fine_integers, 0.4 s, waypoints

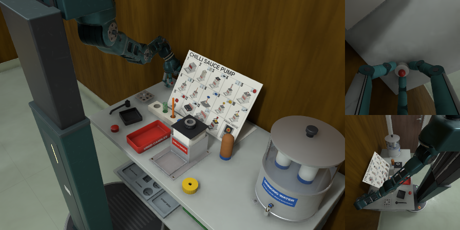R 584 178 15, 0 0 -100, -49 87 0, 31, tips 0 -24 152, 21 12 152, -20 12 151. Base. Camera -382 -836 907, 54 56 -62, 72 -69 1
58363,17782,1503,-7924,30353,19,3133,0,-2442,15169,2105,1216,15200,-2006,1158,15103,0,0,0

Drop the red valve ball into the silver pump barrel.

58367,17787,2227,-7925,30349,20,3286,0,-2407,15150,2211,1319,15199,-2076,1204,15132,1,0,-1
